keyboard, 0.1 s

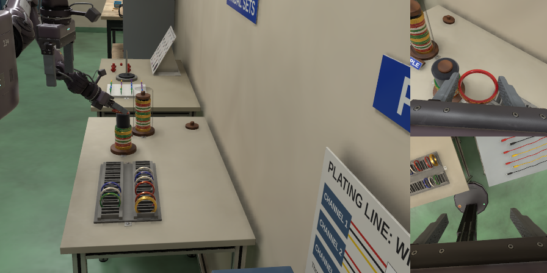R -324 310 1074, 0 100 0, -6 0 -100, 110. L -308 651 1785, 71 61 37, 55 -15 -82, 68. Base. Camera 858, 2 39 92, 100 -5 0

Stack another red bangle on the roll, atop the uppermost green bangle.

L> a1 f1 w13 i3 e2 l2 x8
